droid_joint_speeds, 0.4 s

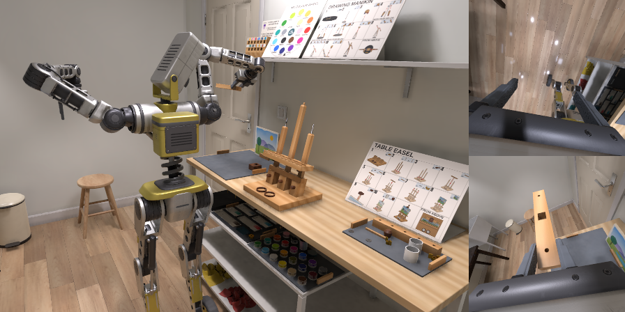R joints 154 1 72 112 -110 -109 73, 223 -479 463, 80 12 -59, -1 -98 -21, 36. L joints -20 126 35 105 125 -90 32, 383 315 329, 0 0 -100, 0 -100 0, 110. Torso joints 465. Base. Camera -1292 502 612, 80 -52 -29, -54 -84 3

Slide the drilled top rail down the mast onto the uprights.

[0.00, 0.01, 0.00, 0.00, 0.00, 0.00, 0.00, 1.00, -0.01, 0.00, 0.00, -0.01, 0.00, 0.00, 0.00, 0.00, 0.000, -0.260, 0.000, 0.000]
